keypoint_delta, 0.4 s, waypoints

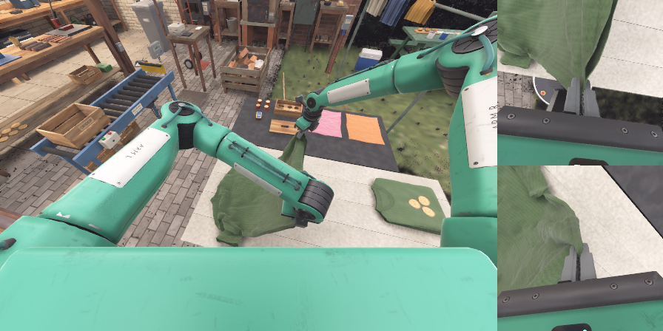R 247 563 582, -7 99 12, 78 -2 62, 3. L 157 562 188, 4 99 14, 97 -1 -24, 3. Base. Head 0 54. Camera 915, 0 81 58, 100 0 0

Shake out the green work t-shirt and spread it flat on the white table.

R499500500504500504497500498 L500500501495500500504500498 B480414501 E500499
